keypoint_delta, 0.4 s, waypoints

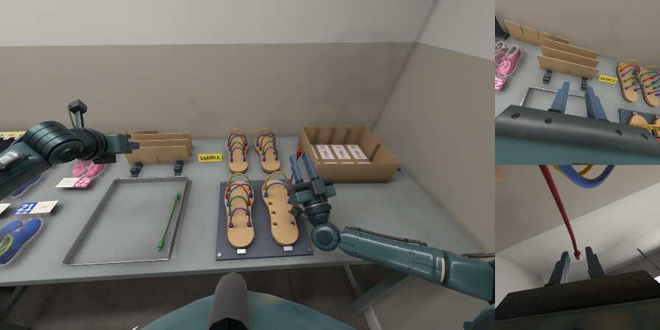R 146 340 417, -22 -47 85, -96 -5 -27, 30. L -344 325 455, 1 60 80, 100 -5 2, 31. Base. Camera 540, 0 66 75, 100 0 0

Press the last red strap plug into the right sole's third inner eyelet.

R498500507471500494528502510 L500500500 B500500500
